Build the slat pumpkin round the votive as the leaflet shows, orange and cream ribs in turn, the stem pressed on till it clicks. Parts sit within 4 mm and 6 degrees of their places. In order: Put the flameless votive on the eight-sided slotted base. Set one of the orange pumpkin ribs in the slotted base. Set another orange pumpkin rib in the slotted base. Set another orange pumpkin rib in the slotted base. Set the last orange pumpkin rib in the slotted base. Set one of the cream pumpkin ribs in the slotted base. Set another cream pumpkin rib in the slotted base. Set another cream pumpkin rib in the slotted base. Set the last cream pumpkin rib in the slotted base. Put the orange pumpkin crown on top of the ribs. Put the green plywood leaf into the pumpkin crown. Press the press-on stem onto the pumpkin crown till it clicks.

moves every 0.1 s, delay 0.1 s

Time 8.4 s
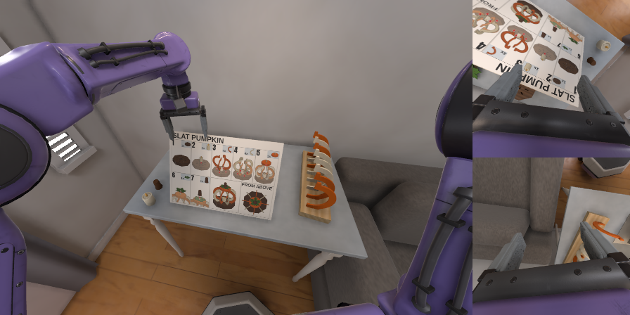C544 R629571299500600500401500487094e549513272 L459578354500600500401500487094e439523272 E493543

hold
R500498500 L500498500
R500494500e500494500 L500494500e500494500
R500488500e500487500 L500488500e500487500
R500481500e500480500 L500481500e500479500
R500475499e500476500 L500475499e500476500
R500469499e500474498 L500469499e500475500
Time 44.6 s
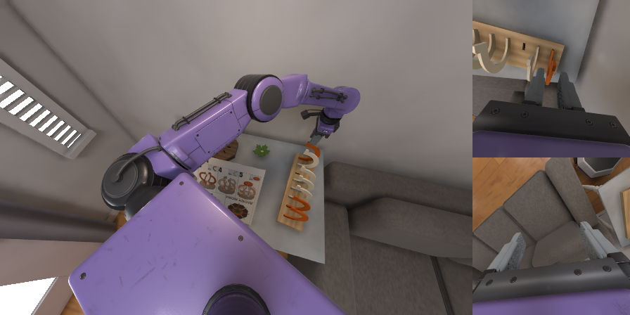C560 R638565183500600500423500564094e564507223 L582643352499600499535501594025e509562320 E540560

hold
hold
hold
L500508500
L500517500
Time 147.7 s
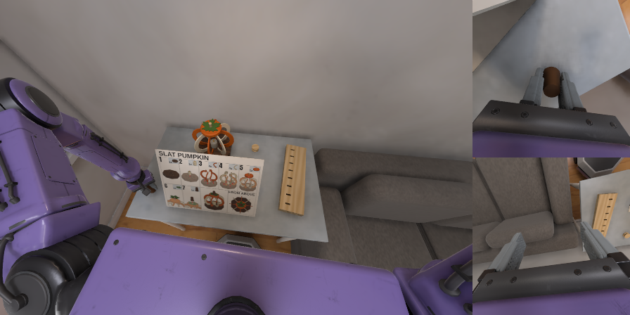C558 R643566265500600500401500514094e559508259 L394686318500600500417500445028e399550302 E508558

L503438508
L504432512e510447468
L506429516
L507429519
L510435527
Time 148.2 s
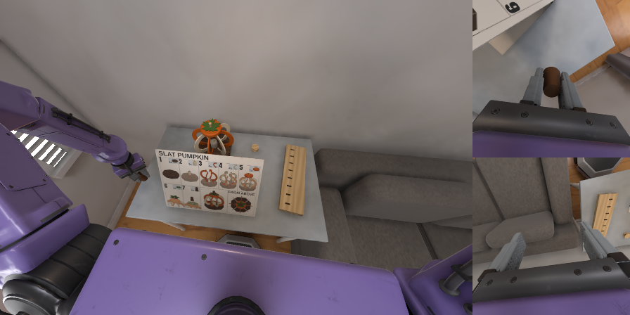C558 R643566265500600500401500514094e559508260 L395658323500600500417500445028e403528291 E508558

L515443538
L522460551
L529474560
L535485564
L540489563e521516529
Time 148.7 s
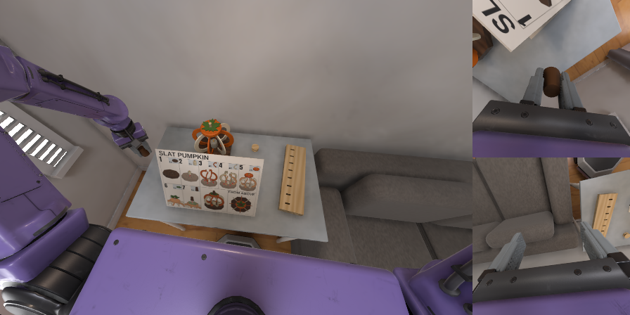C558 R643566265500600500401500514094e559508260 L404638343500600499417499445028e412519287 E508558

L546489558
L551489553
L556489548
L561490542
L565490536
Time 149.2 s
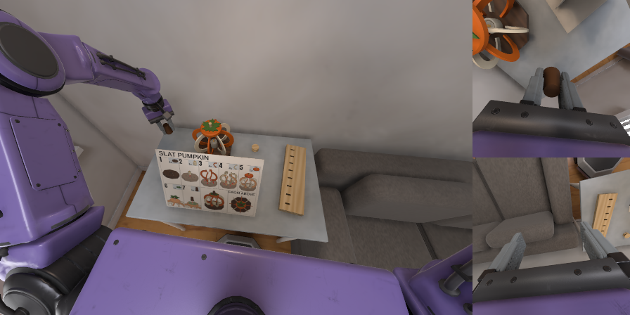C558 R643566265500600500401500514094e559508260 L425633367500600499417499445028e424527299 E508558

L567489531
L566490526
L564491521
L557498516
L547505511
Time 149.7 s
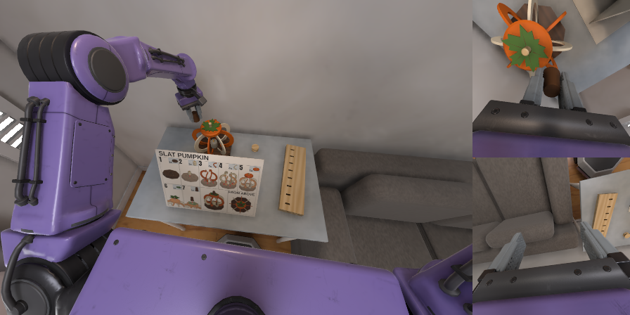C558 R643566265500600500401500514094e559508260 L455628380500600499417500445028e440534306 E508558

L531513507
L518516504
L507513502
hold
hold
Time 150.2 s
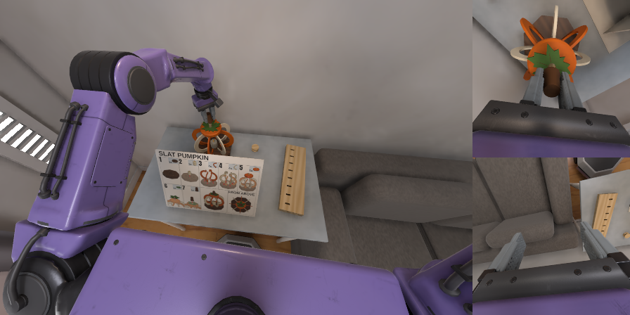C558 R643566265500600500401500514094e559508260 L466634382500600500417500445028e448542309 E508558

hold
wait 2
L500501500
L500503499
L500505498
L500506498
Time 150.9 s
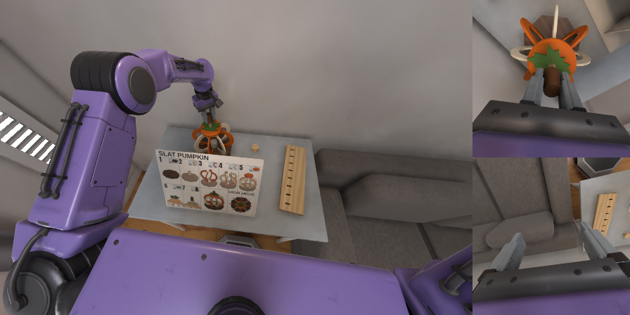C558 R643566265500600500401500514094e559508260 L466634382500600500417500445028e448542309 E508558

L500507499
L500507500
L500507500
L500507500
L500507500
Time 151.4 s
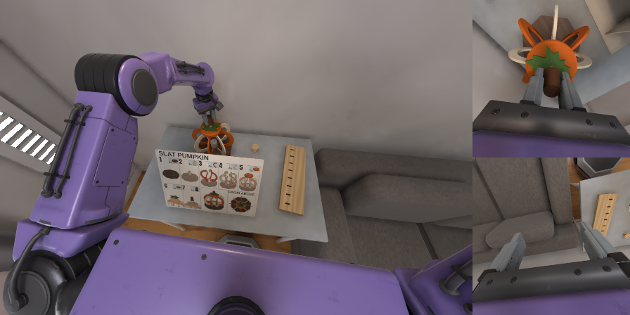C558 R643566265500600500401500514094e559508260 L466637382500600500417500445028e448543310 E508558

L500506500
L500506500
L500506500
L500507499
L500507500
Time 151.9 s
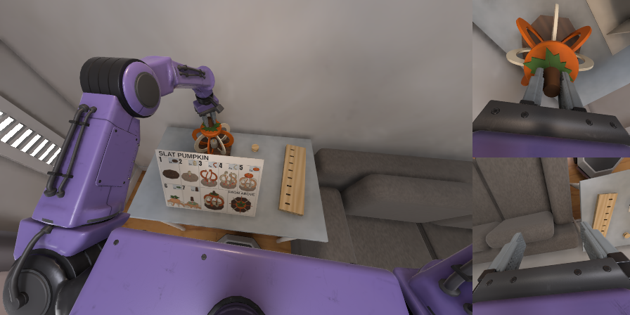C558 R643566265500600500401500514094e559508260 L466640382500600500417500445028e449545311 E508558

L500507500
L500507500
L500508499
L500510500
L500511500
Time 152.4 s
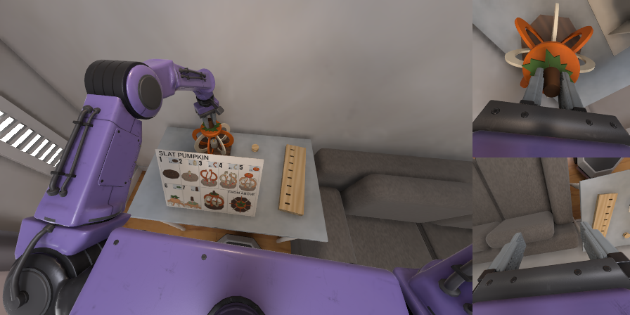C558 R643566265500600500401500514094e559508260 L466642383500600500417500445028e449546312 E508558

hold
hold
L500505500
L500501500
L500500500
L500500500500500500520
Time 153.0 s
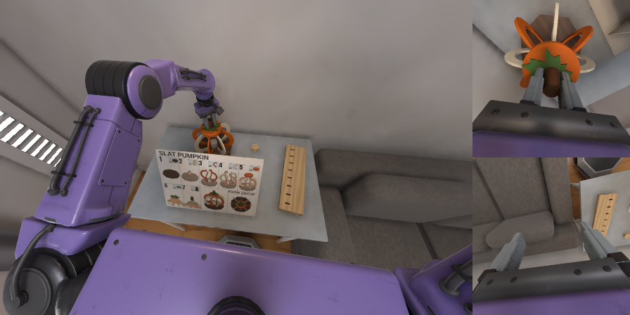C558 R643566265500600500401500514094e559508260 L466642382500600500417500445028e449546312 E508558

hold
hold
hold
L500498500
L500491500
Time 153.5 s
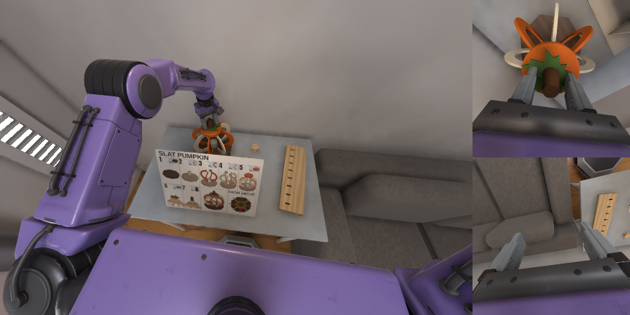C558 R643566265500600500401500514094e559508260 L466642382500600500417500445048e449546311 E508558

L499481499
L497469497
L494461492
L485457482
L476460470
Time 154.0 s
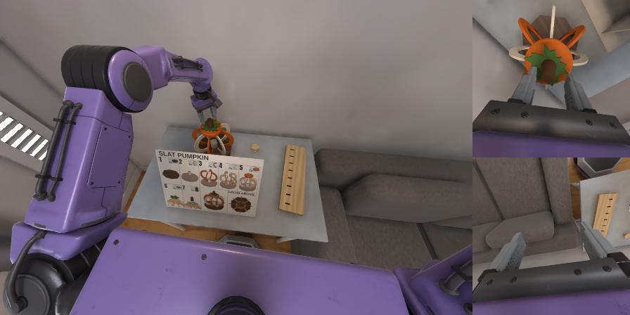C558 R643566265500600500401500514094e559508260 L465631380500600501417500445048e448539308 E508558

L468468462e476455469
L467476459
L469483463
L474486469
L480490477
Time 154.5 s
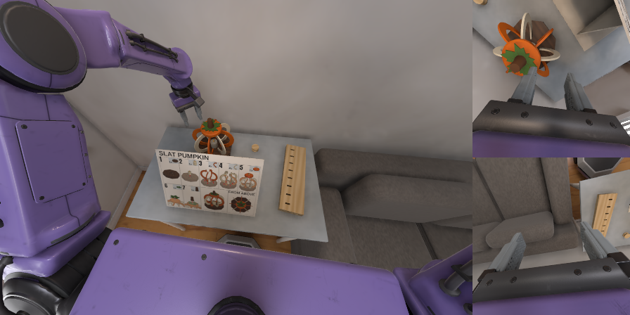C558 R643566265500600500401500514094e559508260 L452618365500600501417501445048e439521295 E508558

L486493483
L491496490499500500500
L496498495
hold
hold
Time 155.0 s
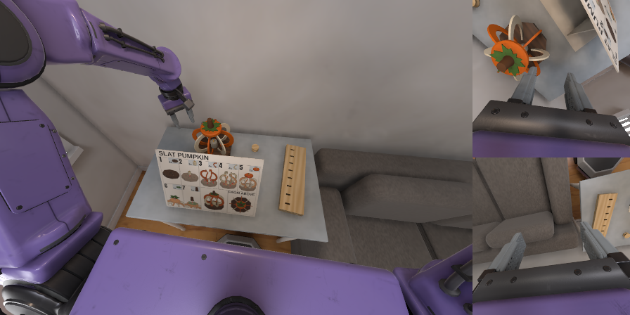C558 R643566265500600500401500514094e559508260 L447616359500600500417500445048e435516289 E508558

hold
hold
hold
hold
hold
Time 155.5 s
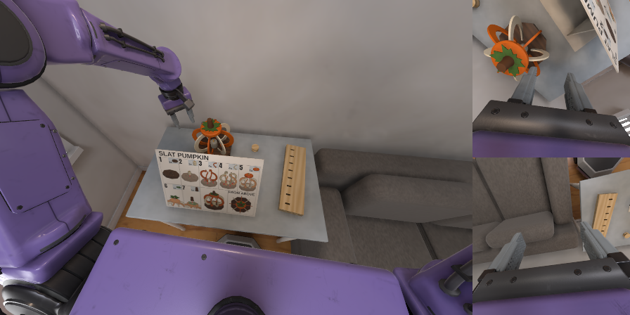C558 R643566265500600500401500514094e559508260 L447616359500600500417500445048e435516289 E508558

hold
hold
hold
hold
hold
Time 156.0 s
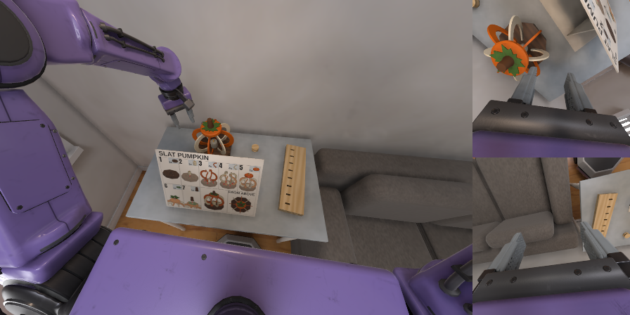C558 R643566265500600500401500514094e559508260 L447616359500600500417500445048e435516289 E508558

done
